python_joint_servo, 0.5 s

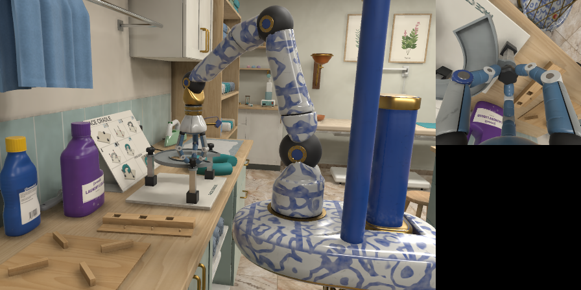R joints 12 9 -16 117 3 54 -123, 396 -166 167, 0 -1 -100, -7 100 -1, 27, tips 0 -22 146, 19 10 146, -17 11 145. Torso joints 590. Base. Camera 121 964 452, 16 -97 -20, -98 -17 2
arm.servo_j([0.201, 0.164, -0.278, 2.034, 0.050, 0.944, -2.150])
arm.gripper.move(0.027)
arm.move_thumb(0.000, -0.022, 0.146)
arm.move_index(0.019, 0.010, 0.146)
arm.move_middle(-0.017, 0.011, 0.145)
torso.move(0.590)
base.move(0.000, 0.000, 0.000)

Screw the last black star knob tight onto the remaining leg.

arm.servo_j([0.034, 0.182, -0.461, 2.036, 0.092, 0.940, -1.027])
arm.gripper.move(0.012)
arm.move_thumb(0.000, -0.006, 0.138)
arm.move_index(-0.001, -0.001, 0.135)
arm.move_middle(-0.001, -0.001, 0.135)
